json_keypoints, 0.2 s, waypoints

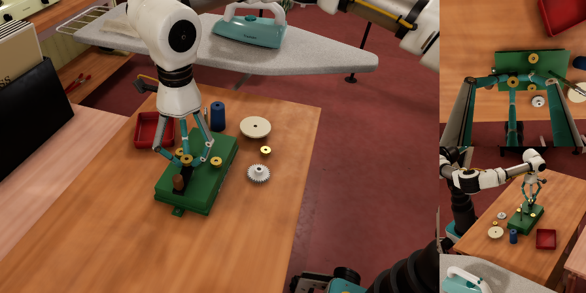R 556 47 109, 0 0 -100, -44 -90 0, 21, tips 0 -17 199, 14 10 199, -15 7 199. Camera 286 424 598, 32 -64 -70, -90 -44 -1
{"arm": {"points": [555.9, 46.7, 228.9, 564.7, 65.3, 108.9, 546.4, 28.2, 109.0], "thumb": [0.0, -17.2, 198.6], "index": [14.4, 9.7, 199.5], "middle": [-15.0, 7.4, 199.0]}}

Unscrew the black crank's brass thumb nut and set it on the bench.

{"arm": {"points": [556.6, 46.6, 229.7, 554.4, 59.8, 109.7, 557.8, 33.3, 109.7], "thumb": [0.0, -5.6, 194.8], "index": [-0.6, -2.4, 192.5], "middle": [3.0, 1.4, 192.0]}}
